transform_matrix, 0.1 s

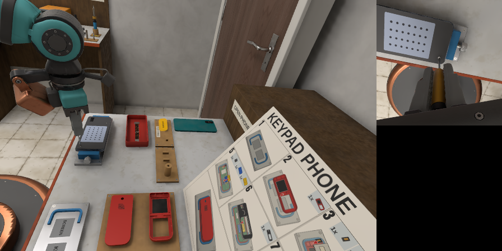R 393 127 96, 0 -1 -100, 57 -82 1, 14. Camera 628 -303 450, 8 82 -57, 99 1 15
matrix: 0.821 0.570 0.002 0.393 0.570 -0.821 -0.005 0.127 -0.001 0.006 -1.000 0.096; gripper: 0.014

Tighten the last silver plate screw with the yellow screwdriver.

matrix: 0.822 0.570 0.002 0.392 0.570 -0.822 -0.003 0.127 0.000 0.003 -1.000 0.096; gripper: 0.000
